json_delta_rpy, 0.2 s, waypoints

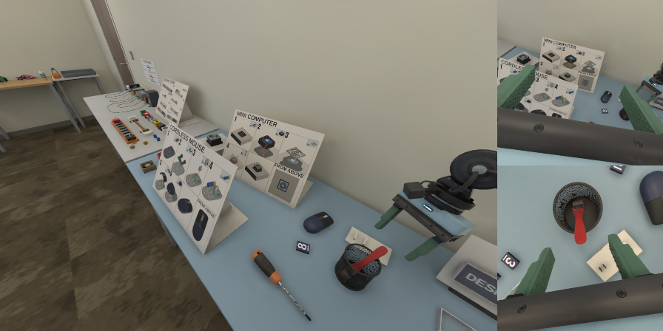R 463 -303 161, -13 32 -94, 92 39 0, 71. L 317 228 582, 87 -38 -32, -42 -90 -6, 110. Base. Camera 189 11 552, 79 10 -60, 13 -99 0

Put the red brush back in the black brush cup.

{"right": {"position": {"x": 4.0, "y": -7.5, "z": 40.0}, "rotation": {"roll": -0.1, "pitch": 0.1, "yaw": 0.0}}, "left": {"position": {"x": 0.1, "y": 0.1, "z": 0.0}}}
